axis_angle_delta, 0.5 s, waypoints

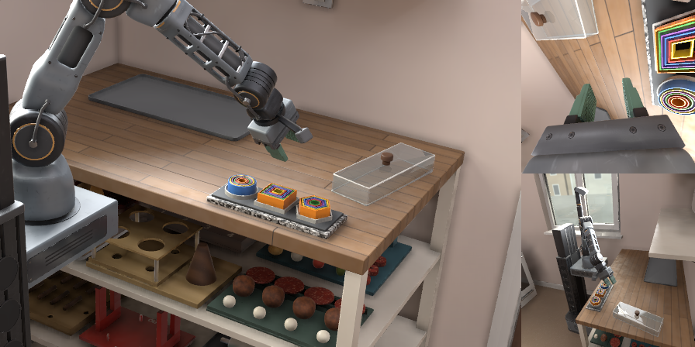R 418 -360 119, 55 -14 -82, -81 13 -57, 44. Base. Camera -1087 -1094 827, 80 42 -42, 49 -87 7

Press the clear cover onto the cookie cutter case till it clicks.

position: 3.8 -2.9 0.1; rotation: -0.65 0.22 0.72 41.7
base: 0.0 0.0 0.0
